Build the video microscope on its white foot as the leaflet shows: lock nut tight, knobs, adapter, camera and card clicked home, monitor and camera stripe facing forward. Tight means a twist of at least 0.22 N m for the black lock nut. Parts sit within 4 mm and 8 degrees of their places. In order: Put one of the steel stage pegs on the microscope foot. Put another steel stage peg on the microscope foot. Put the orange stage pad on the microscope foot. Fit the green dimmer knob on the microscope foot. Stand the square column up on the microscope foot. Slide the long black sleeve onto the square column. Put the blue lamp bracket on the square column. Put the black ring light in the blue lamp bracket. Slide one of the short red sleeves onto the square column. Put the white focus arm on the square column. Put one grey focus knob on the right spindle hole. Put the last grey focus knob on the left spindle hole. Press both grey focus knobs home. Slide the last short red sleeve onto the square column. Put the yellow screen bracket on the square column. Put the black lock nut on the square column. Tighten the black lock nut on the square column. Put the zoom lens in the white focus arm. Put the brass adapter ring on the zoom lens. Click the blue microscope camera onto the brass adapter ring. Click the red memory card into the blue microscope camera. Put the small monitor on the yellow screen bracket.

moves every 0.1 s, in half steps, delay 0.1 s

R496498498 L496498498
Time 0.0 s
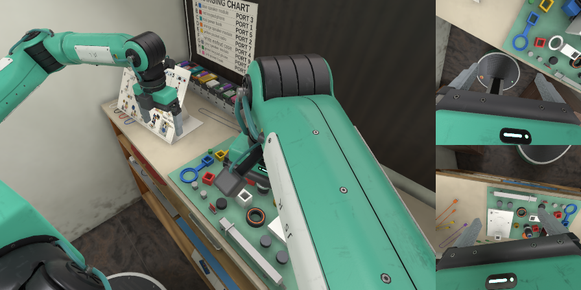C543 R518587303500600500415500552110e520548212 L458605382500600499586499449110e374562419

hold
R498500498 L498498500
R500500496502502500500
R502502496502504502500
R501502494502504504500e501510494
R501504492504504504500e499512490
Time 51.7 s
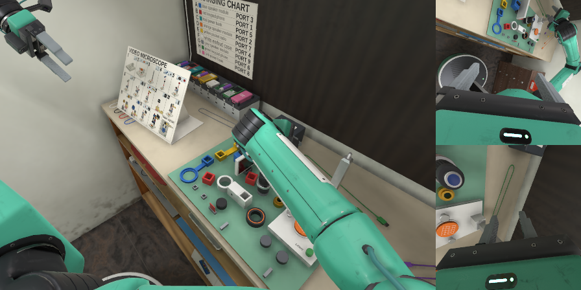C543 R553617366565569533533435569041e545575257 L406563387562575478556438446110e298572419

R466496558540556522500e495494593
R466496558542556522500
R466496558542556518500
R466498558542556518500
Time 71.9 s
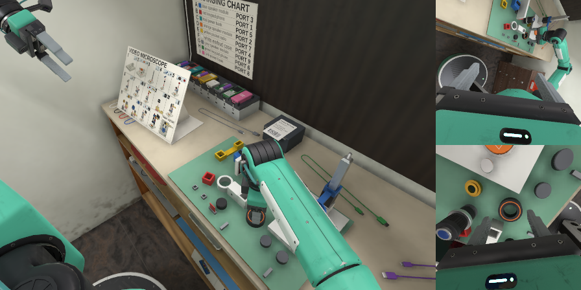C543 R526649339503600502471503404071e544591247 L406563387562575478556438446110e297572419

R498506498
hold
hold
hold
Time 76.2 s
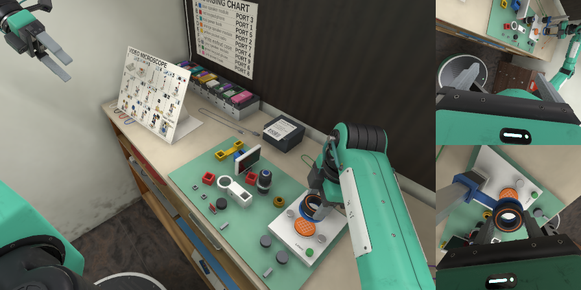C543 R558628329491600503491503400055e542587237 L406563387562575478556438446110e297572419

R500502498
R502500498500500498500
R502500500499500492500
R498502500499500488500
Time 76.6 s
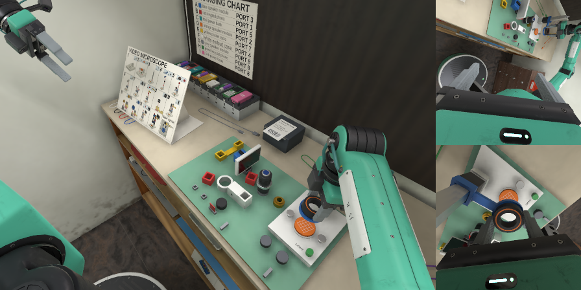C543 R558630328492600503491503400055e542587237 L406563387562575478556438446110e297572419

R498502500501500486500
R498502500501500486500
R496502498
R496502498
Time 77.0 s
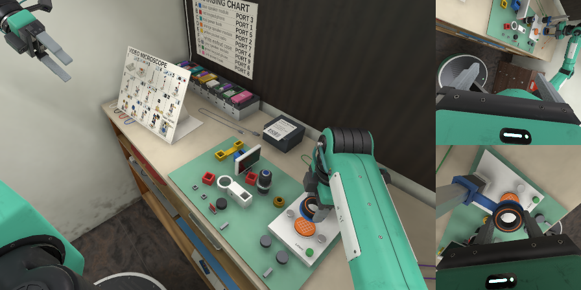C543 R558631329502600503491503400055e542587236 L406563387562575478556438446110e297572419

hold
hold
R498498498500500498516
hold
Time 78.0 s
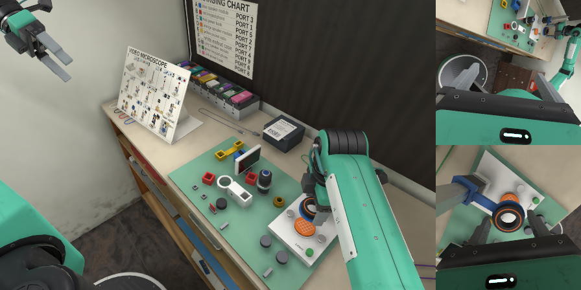C543 R558631328503600503492503400071e542587236 L406563387562575478556438446110e297572419

R492466501
R473468515504488498500
R451480531508476495500
R428500547511466491500
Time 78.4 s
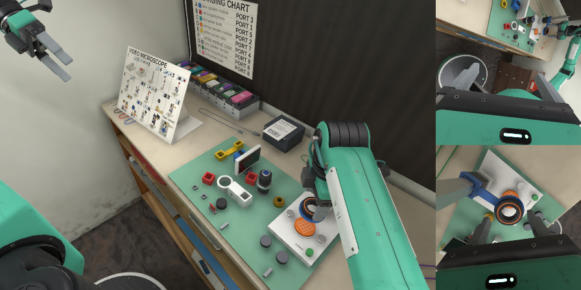C543 R556626330504600504495504400071e542586237 L407563387562575478556438446110e297572419

R411518557513460489470
R406528562513458487500e508498539
R408528562513458485500
R406528562513458485500
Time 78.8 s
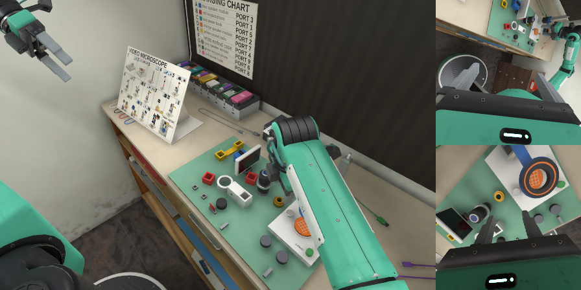C543 R538629342510598514524512404042e544586243 L406563387562575478556438446110e297572419

R408530562511458485500
R408530562510458483500
R408530562510458481500
R406530562510460479500e501508592
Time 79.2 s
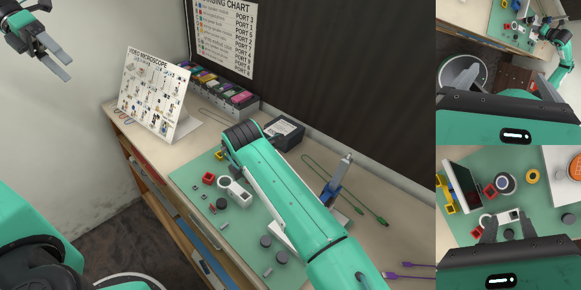C543 R518636356516595526555513418041e546588257 L406563387562575478556438446110e297572419

R408528562508460479500e496508599
R415530557508462479500e490510598
R426534548508468479500e487520586
R445534536506474483500e487520566 Le504502502
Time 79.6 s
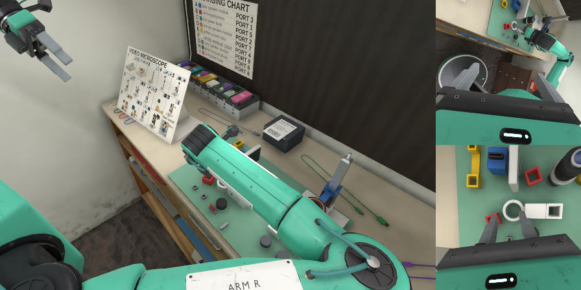C543 R499643370521590537579506439041e545590278 L406563387562575478556438446110e297572419

R466532522505482487500
R485520508501490494500
hold
hold
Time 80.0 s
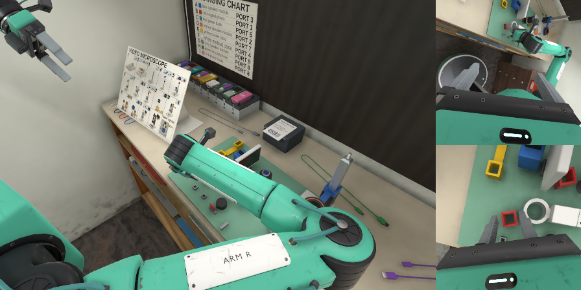C543 R490650376524587543587499451041e543594288 L406563387562575478556438446110e298572419

hold
hold
hold
R502498498
hold
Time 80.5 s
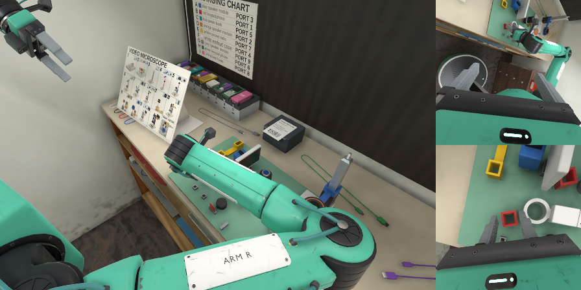C543 R490650376524587543587500452041e543594288 L406563387562575478556438446110e297572419

R502498498
hold
hold
hold
R498508498502500498500
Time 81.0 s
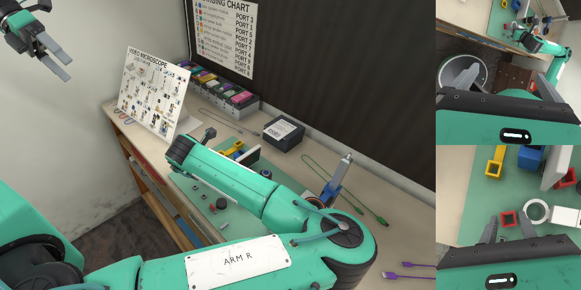C543 R491650376524587543587500451041e543594288 L406563387562575478556438446110e297572419

R498518500
R500524500
R500528498
R500526498
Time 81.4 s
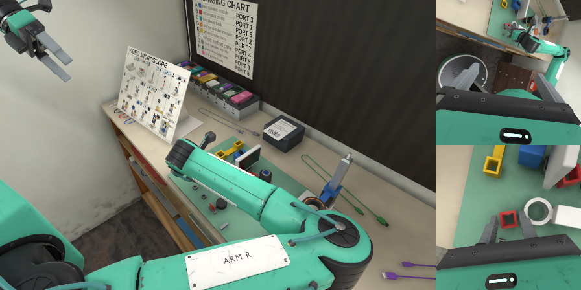C543 R491654376525587543587499451041e543596288 L406563387562575478556438446110e297572419

R500520498
R500512498
R500506498500500500460
hold
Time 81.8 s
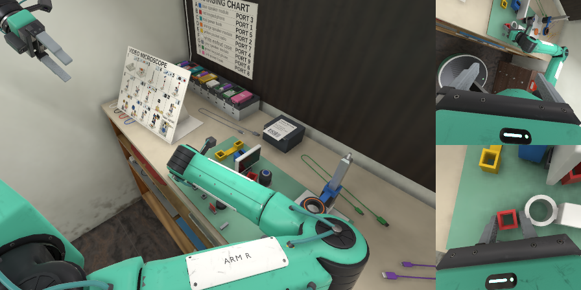C543 R491658376525587543587499451041e542599288 L406563387562575478556438446110e297572419

hold
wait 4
R498492498
R498486498
R496480502
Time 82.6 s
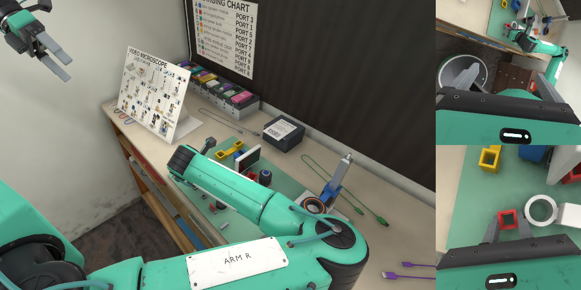C543 R491658376525587543587499451032e542599288 L406563387562575478556438446110e297572419

R496474504
R506456499500504500500e502476500
R519434492500506500500e507462485
R544420481500508500500e512456459 Le502504502
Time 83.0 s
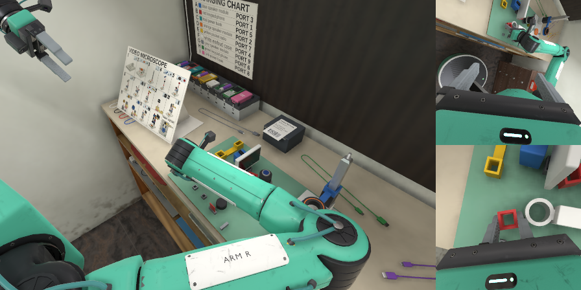C543 R491652377525587543587499450032e543596288 L406563387562575478556437446110e297572419

R567418471500510500500e515462434
R585422465500512500500e512468420
R593432462500512500500e509472415
R595438462500510500500
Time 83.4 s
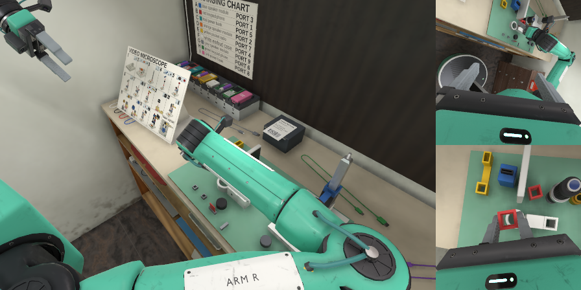C543 R505634372528587541583500444032e545587275 L406563387562575478556437446110e297572419

R597436462500510500500
R596436460500512500500
R594438460500512500500
R595436462500512498500e495486446
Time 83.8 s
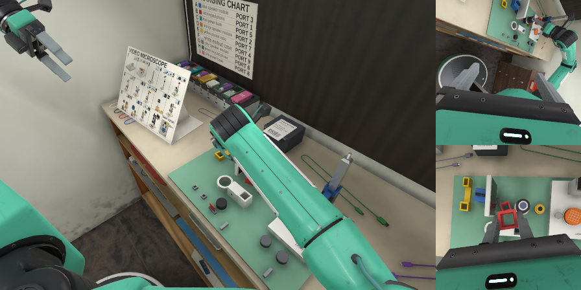C543 R526621363531587539578500438032e545583257 L406563387562575478556438446110e298572419

R595436462500512498500e494488456
R595436462500512498500e494492460
R593438462500510498500e495494468
R595436462500510500500e496494476
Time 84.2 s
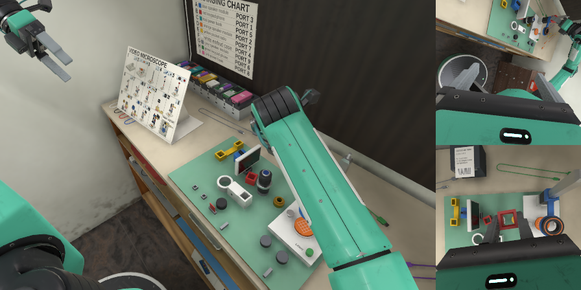C543 R547607354534587536573500431032e544581246 L406563387562575478556438446110e298572419

R593438462500512500500e497492486
R583448467500510498500e497492492
R570462473500508498500
R550482479500506498500
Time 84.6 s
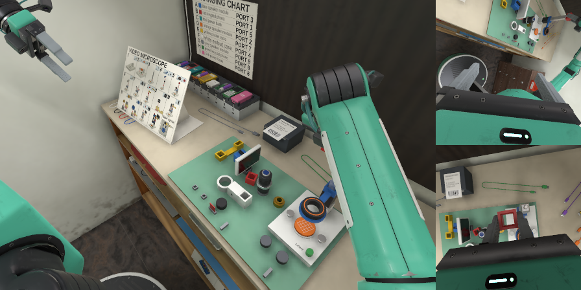C543 R568594346536587534567500426032e543579241 L406563387562575478556438446110e297572419

R531498487502504498500
R513504493
hold
hold
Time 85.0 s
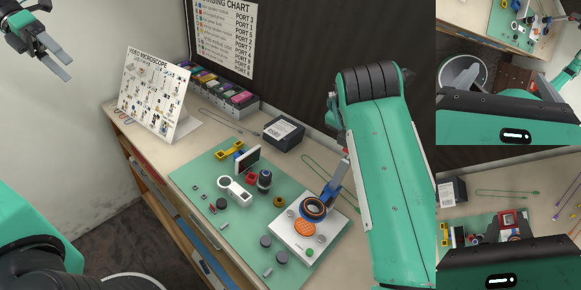C543 R576593343538586533565500424032e542580240 L407563387562575478556438446110e298572419

hold
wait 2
R494496501
hold
hold
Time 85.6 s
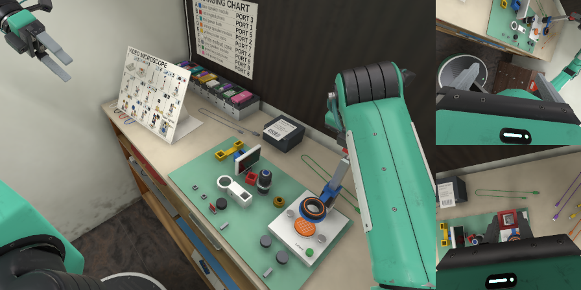C543 R576593343538586533565500424032e542580240 L406563387562575478556438446110e298572419

hold
R498508498500502500500
R496520498
R496524498
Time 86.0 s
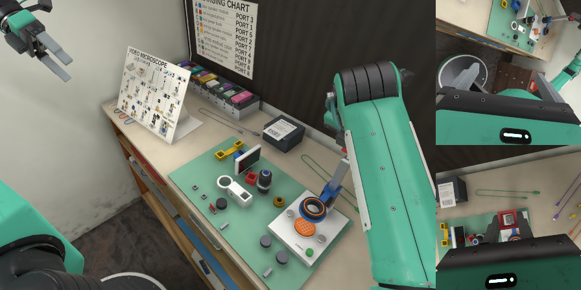C543 R576594343538586533564500423032e542580240 L406563387562575478556438446110e298572419

R498520498
R498520498
R498524500
R498544500
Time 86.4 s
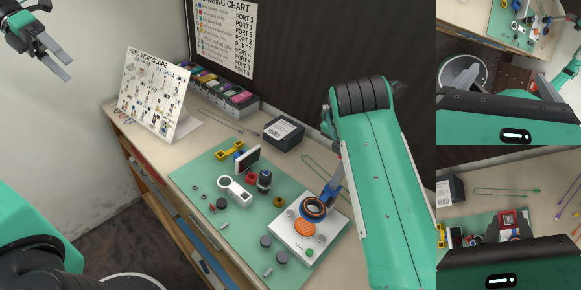C543 R575599343538586532564500423032e542582238 L406563387562575478556438446110e298572419

R498562498
R498572498
R498570500
R498560500500500500500
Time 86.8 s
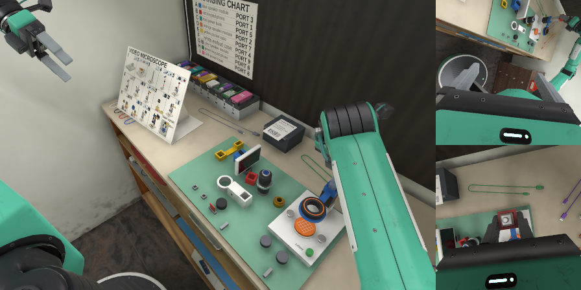C543 R576612343539586532564500423032e542585236 L406563387562575478556438446110e298572419

R498548498
R498534498
R498524498
R498512498
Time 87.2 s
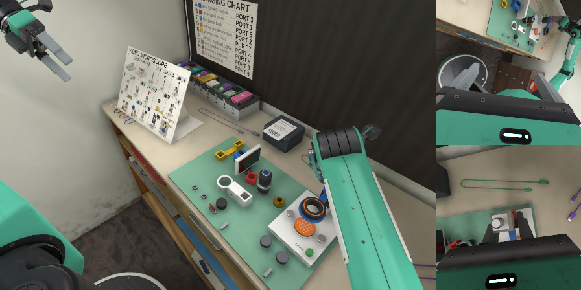C543 R576624343539586532564500423032e541587234 L406563387562575478556438446110e298572419

R498508498
hold
hold
R498500500
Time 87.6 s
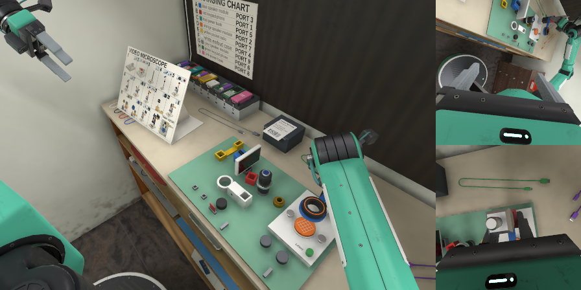C543 R576626343539586532564500423032e541587234 L406563387562575478556438446110e298572419

hold
hold
R498500500500500500515
hold
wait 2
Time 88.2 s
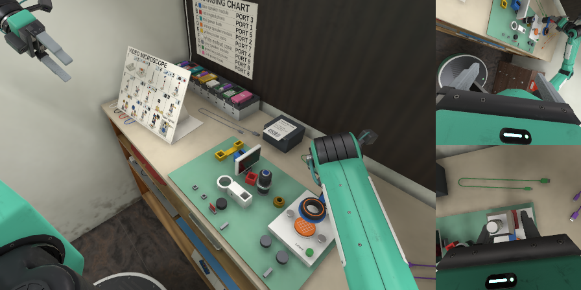C543 R576627344539586532564500423047e541587234 L406563387562575478556438446110e298572419

R496496498
R496494496
R495488494
R489478491
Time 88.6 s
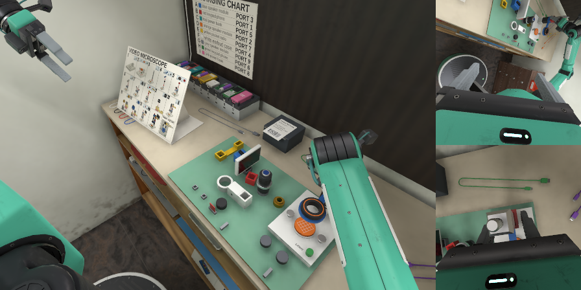C543 R575626343539586532564500423047e541587234 L406563387562575478556438446110e298572419

R485470489
R483468488
R479470488500506504500
R463478494503524514500e501486512
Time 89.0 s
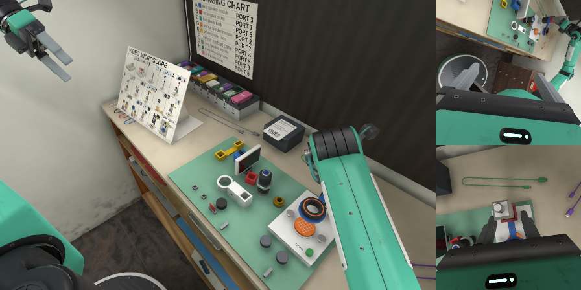C543 R572620341539586532563500423047e541587232 L406563387562575478556438446110e298572419

R444490504507540525500
R427504515507554533500
R418518522506562536500
R416526527503566534500
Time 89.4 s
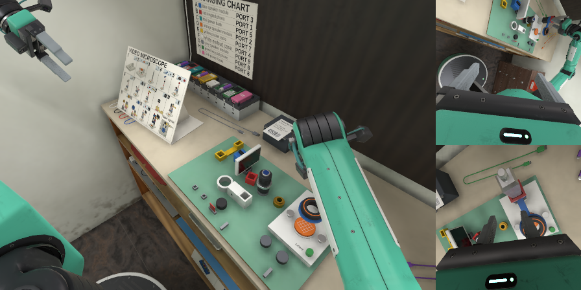C543 R559620343530592525533514407047e542585237 L406563387562575478556438446110e298572419

R416528527501568534500
R418526524499570532500
R418526524497570528500
R416528527495570527500e507500568
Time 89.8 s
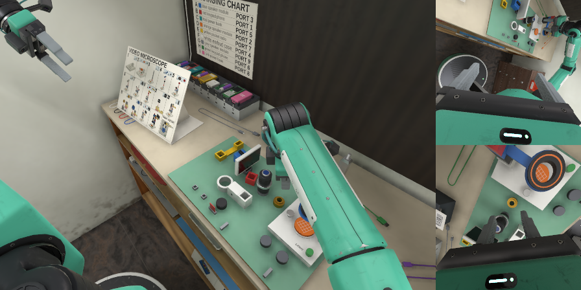C543 R541626349517598513477517404047e545585249 L406563387562575478556438446110e298572419

R418528526492570525500e505498566
R420528524490570523500e501502570
R420536524490560519500e501510564
R424550526495532511500e498516559
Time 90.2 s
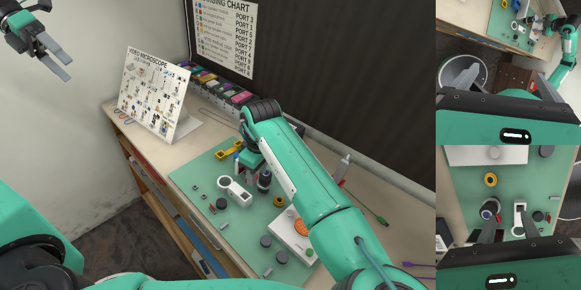C543 R524633356503600502430503429047e546585264 L406563387562575478556438446110e298572419

R436560525
R459558514
R480544504500500500500
R494522499
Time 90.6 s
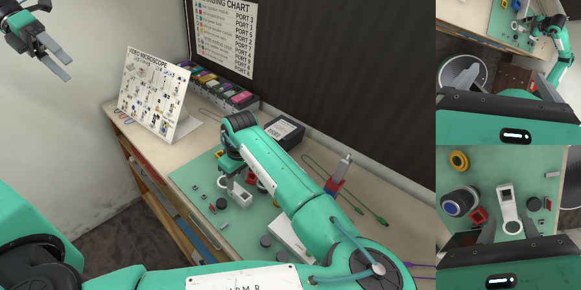C543 R512646360500600500424500435047e545589273 L406563387562575478556438446110e298572419

hold
hold
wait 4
R502498498
hold
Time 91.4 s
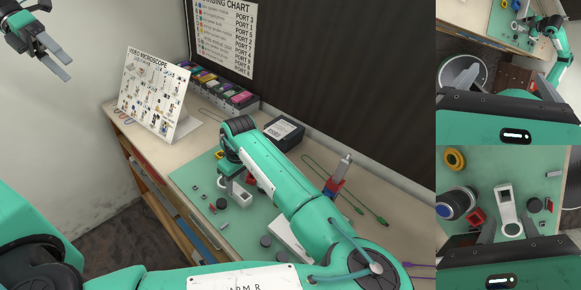C543 R512647360500600500424500435047e545590274 L406563387562575478556438446110e298572419

hold
R498506498
R498518498
R498528498
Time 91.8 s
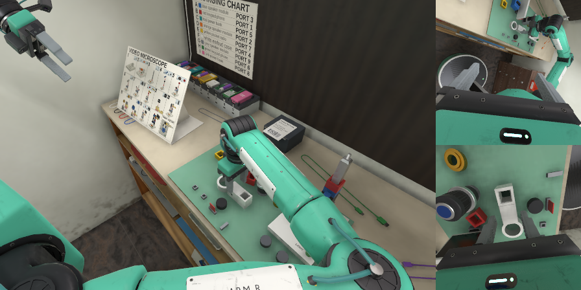C543 R512648360500600500424500435047e545591274 L406563387562575478556438446110e298572419

R500534500
R500530498
R498520498
R498510498
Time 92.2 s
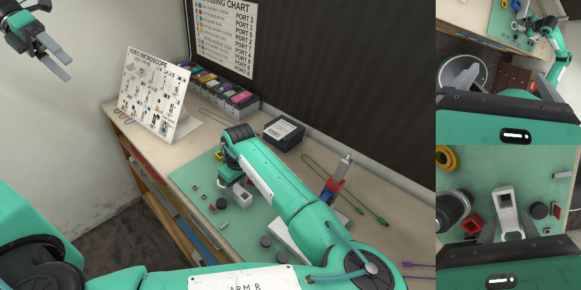C543 R512655360500600500424500435047e545593274 L406563387562575478556438446110e298572419

R498506498500500500460
R500502498500500500460
R500498498502500500465
hold
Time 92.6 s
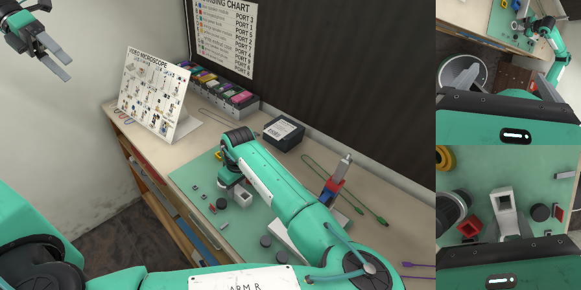C543 R512657360500600500424500435034e545594274 L406563387562575478556438446110e298572419

hold
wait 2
R500494500
R500482498500496500500
R498454498500480500500
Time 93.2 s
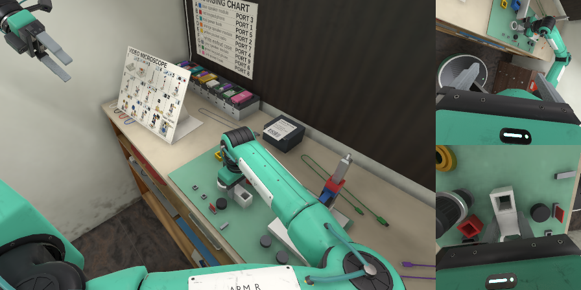C543 R512657360500600500424500435034e545594274 L406563387562575478556438446110e298572419

R498428498500462498500
R498400498500444498500e500458504 Le504502502
R502384498500434500500e500450500
R513380493500432500500
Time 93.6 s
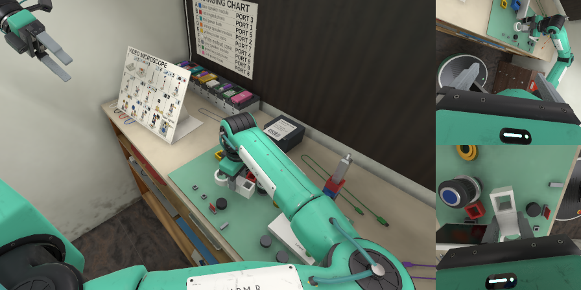C543 R512642360501600500445500417034e545588273 L406563387562575478556438446110e298572419

R527386485500432498500
R548398477500430498500
R569412469500430500500
R583426463500430500500
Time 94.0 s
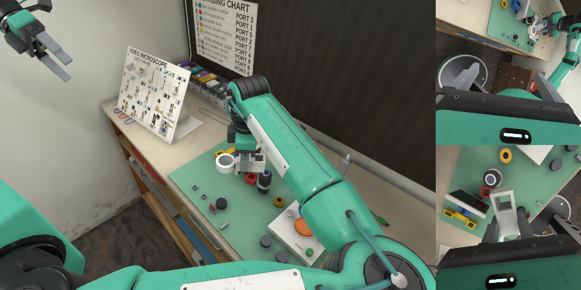C543 R518617357501600500495501400034e545580270 L406563387562575478556437446110e298572419

R592436458500430498500
R594442456500430498500
R596442456500434498500e499490466
R596442458500458498500e497482474
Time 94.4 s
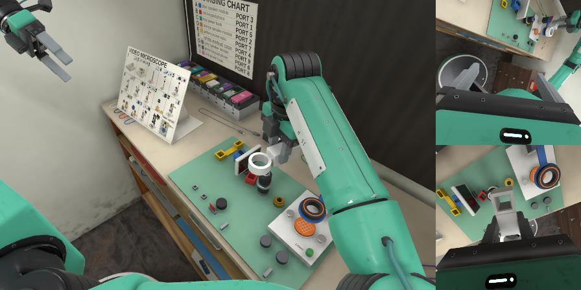C543 R538603348500600501547501412034e545578260 L406563387562575478556438446110e298572419

R592444458500482498500e496474480
R585454461e494474482
R571466469e495478488
R552486479e497486494
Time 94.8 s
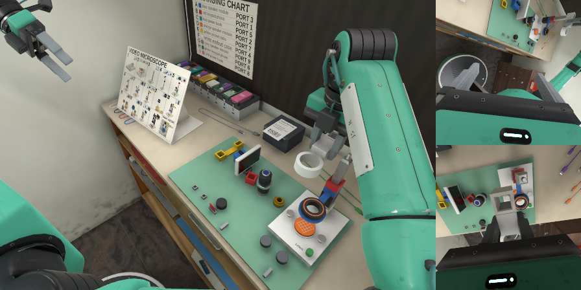C543 R559592339500600501565501424034e544574254 L406563387562575478556438446110e298572419

R529502487e497492492
R511504493
R502498498
hold
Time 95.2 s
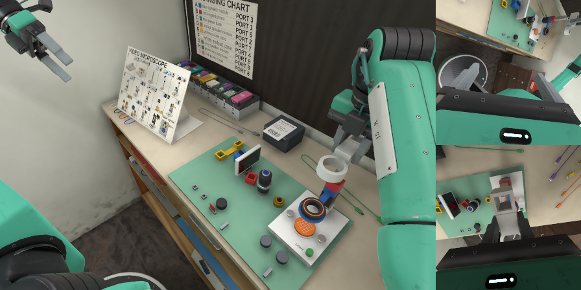C543 R567591336500600501564501423034e544572252 L407563387562575478556438446110e298572419

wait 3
R496496498
R494496499
hold
hold
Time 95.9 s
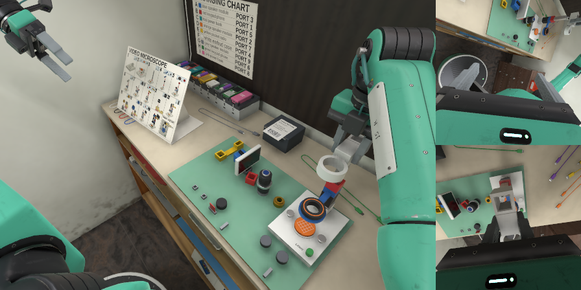C543 R567591336501600501564500423034e544572252 L407563387562575478556438446110e298572419

hold
R496506500
R496518500500502500500
R498520500
